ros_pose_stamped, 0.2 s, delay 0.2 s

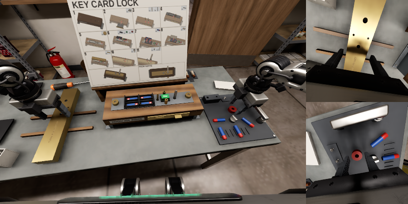R 411 -373 31, 0 0 -100, -99 -10 0, 46. L 369 380 57, 0 0 -100, 10 -99 0, 80. Base. Head -1 53. Camera 114 -2 468, 60 -1 -80, -2 -100 0
right_pose: {position: {x: 0.4110, y: -0.3731, z: 0.0308}, orientation: {x: -0.743, y: 0.670, z: -0.001, w: 0.001}}
right_gripper: {position: 0.0457}
left_pose: {position: {x: 0.3690, y: 0.3799, z: 0.0573}, orientation: {x: -0.999, y: -0.052, z: 0.001, w: 0.001}}
left_gripper: {position: 0.0800}
base: {forward: 0.0000, left: 0.0000, turn_left: 0.000}
head: {pan: -0.022, tilt: 0.922}

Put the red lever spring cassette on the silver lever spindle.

right_pose: {position: {x: 0.4106, y: -0.3732, z: 0.0170}, orientation: {x: -0.743, y: 0.670, z: -0.002, w: 0.001}}
base: {forward: -0.0001, left: 0.0000, turn_left: 0.000}
